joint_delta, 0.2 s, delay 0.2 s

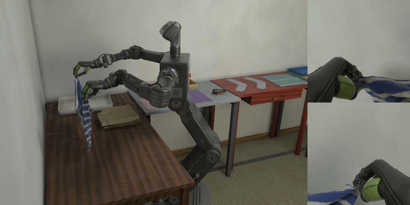R joints 96 21 -92 88 26 -40 74, 650 62 374, 57 31 -76, 67 37 64, 0, tips 15 48 120, 22 54 125, 4 54 125, -12 50 122, -28 51 110. L joints 54 94 -44 136 28 -76 80, 448 438 369, 50 28 -82, -70 -41 -58, 0, tips 17 -47 121, 22 -58 126, 4 -51 124, -13 -50 122, -28 -52 109. Torso joints 444. Base. Camera -127 1755 899, 15 -92 -37, -99 -16 -1

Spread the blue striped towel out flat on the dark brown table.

R505460498503486461527500t503517491i498486494m501493496r500501500l500500500 L497617455488503618541500t502482491i498518493m501503498r500500500l500499500 B500500500
